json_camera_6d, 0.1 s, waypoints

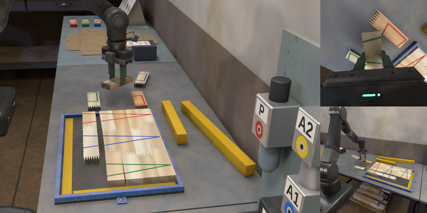R -157 -98 1506, -2 91 41, 79 27 -55, 42. Base. Camera 619, 2 -91 -41
{"arm": {"position": [-0.157, -0.098, 1.506], "rotation": [0.610, -0.314, 0.728, 0.792, 0.268, -0.548], "gripper": 0.042}, "base": [0.000, 0.000, 0.000]}

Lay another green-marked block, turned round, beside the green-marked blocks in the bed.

{"arm": {"position": [-0.156, -0.071, 1.447], "rotation": [0.804, -0.223, 0.550, 0.594, 0.337, -0.731], "gripper": 0.032}, "base": [0.000, 0.001, 0.000]}
